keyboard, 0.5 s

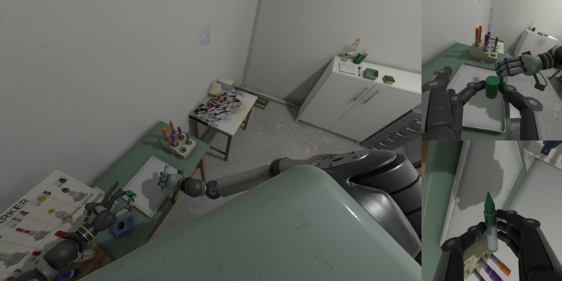R -237 722 262, -74 56 37, -65 -74 -17, 15, tips 0 -17 144, 23 15 146, 0 15 146, -23 15 146. L -348 629 155, 44 35 83, 90 -13 -42, 18, tips 0 19 145, 23 -78 146, 0 -16 146, -23 -77 146. Base. Camera 805, 0 82 57, 100 0 0

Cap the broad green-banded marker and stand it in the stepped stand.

R> d16 r7 w29 k39 e25 j34 x15 L> d41 r11 w85 x16 thumb 0 -1 -1 middle 0 2 -1
